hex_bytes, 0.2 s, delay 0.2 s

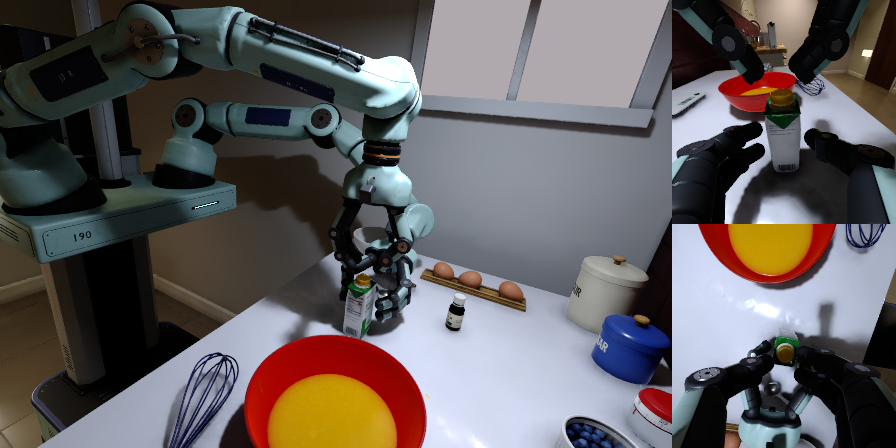R 78 254 521, 0 100 0, -92 0 39, 26, tips 0 -24 175, 15 24 177, -15 24 177. L 87 345 539, -47 34 -81, -87 0 50, 52, tips 0 38 177, 15 -37 178, -15 -37 178. Camera 407, 3 34 94, 100 -9 0

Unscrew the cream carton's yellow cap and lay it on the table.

80780786A800800800C8E8008008008008008008008008007FF803817800800800C2B8007D1800800826800800826800
